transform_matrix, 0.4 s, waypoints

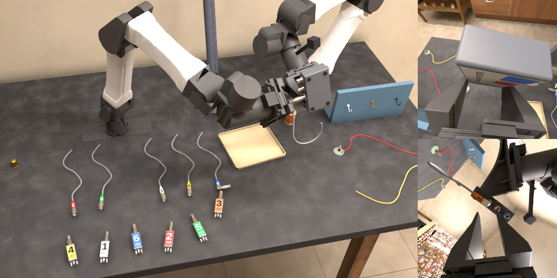R 299 110 234, -30 94 -14, -80 -18 57, 30. L 277 197 213, 79 21 -58, 9 -97 -22, 60. Camera 1065 -229 939, -69 14 -71, 20 98 0
right matrix: -0.517 -0.800 -0.304 0.299 -0.283 -0.176 0.943 0.110 -0.808 0.573 -0.135 0.234; gripper: 0.030
left matrix: 0.606 0.095 0.790 0.277 -0.116 -0.972 0.206 0.197 0.787 -0.216 -0.577 0.213; gripper: 0.060

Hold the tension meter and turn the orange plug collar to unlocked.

right matrix: -0.515 -0.795 -0.320 0.292 -0.259 -0.212 0.942 0.128 -0.817 0.568 -0.097 0.231
left matrix: 0.605 0.096 0.790 0.277 -0.115 -0.972 0.206 0.197 0.788 -0.215 -0.577 0.213; gripper: 0.050
